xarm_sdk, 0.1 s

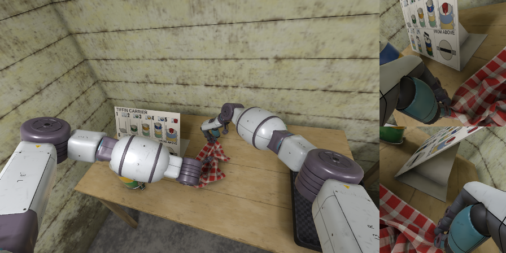R 829 95 76, 0 1 -100, 27 96 1, 0, tips 22 41 152, 30 58 153, 5 53 151. L 560 186 93, 0 -1 -100, -55 -84 1, 0, tips 23 -48 154, 31 -66 156, 8 -62 155. Base. Camera 176 -51 858, 67 26 -70, 22 -96 -15
right.set_servo_cartesian([829.3, 95.1, 75.8, 179.7, -0.1, 164.6])
right.set_gripper_position(0)
right.move_thumb(22.1, 40.7, 152.1)
right.move_index(29.7, 58.2, 153.4)
right.move_middle(5.5, 53.0, 150.6)
left.set_servo_cartesian([560.1, 186.2, 92.5, 179.3, -0.4, -33.1])
left.set_gripper_position(0)
left.move_thumb(23.1, -48.3, 154.0)
left.move_index(31.0, -65.9, 155.8)
left.move_middle(7.9, -62.5, 154.6)
base.move(0.0, 0.0, 0.0)

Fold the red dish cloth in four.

right.set_servo_cartesian([829.1, 62.1, 103.8, 179.7, -0.1, 159.6])
right.move_thumb(26.0, 79.4, 135.1)
right.move_index(27.8, 33.3, 140.6)
right.move_middle(7.4, 47.3, 147.2)
left.set_servo_cartesian([581.3, 185.2, 123.5, 179.2, -1.1, -42.6])
left.move_thumb(27.0, -92.2, 132.0)
left.move_index(28.0, -34.8, 140.3)
left.move_middle(6.9, -48.4, 146.5)
base.move(0.1, 0.2, 0.0)
